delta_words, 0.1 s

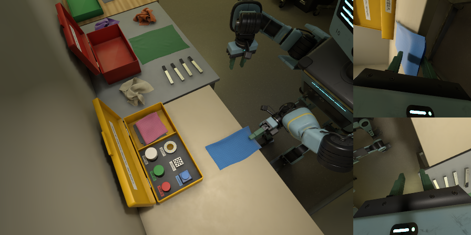R 246 649 629, 1 100 -1, -98 1 -22, 40. L 323 852 352, -81 37 -45, 33 93 18, 48. Base. Camera 1651, -4 87 49, 100 5 0

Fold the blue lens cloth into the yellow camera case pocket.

R right 0 L left 1 up 5 near 1 tipaway 0 close 7 B500500500
